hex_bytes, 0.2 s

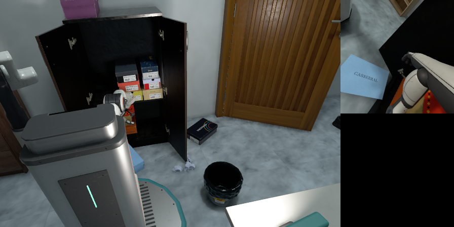R -444 998 1277, 2 98 22, -92 10 -37, 136, tips 21 -49 152, 30 181 151, 6 181 153, -18 182 147, -43 176 120. Base. Camera 1315, -3 56 83, 100 5 0

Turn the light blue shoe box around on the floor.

81E80782680080080000A800800800800800800800800800800800800800800800800800800
